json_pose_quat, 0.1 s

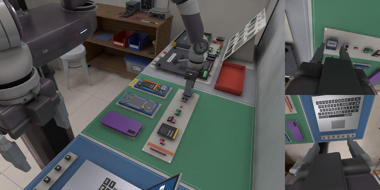R 299 -285 1066, 0 0 -100, 0 -100 0, 94. L 519 310 846, 0 -1 -100, -11 -99 1, 51. Base. Camera 550 -417 1362, -27 73 -63, 93 37 2
{"right": {"position": [0.299, -0.285, 1.066], "rotation": [0.000, -1.000, 0.000, 0.001], "gripper": 0.094}, "left": {"position": [0.519, 0.310, 0.846], "rotation": [0.004, 0.999, -0.053, -0.002], "gripper": 0.051}, "base": [0.000, 0.000, 0.000]}

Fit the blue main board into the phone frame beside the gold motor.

{"right": {"rotation": [0.001, -1.000, 0.000, 0.001]}, "left": {"position": [0.524, 0.314, 0.842], "rotation": [0.002, 0.999, -0.053, 0.001]}}
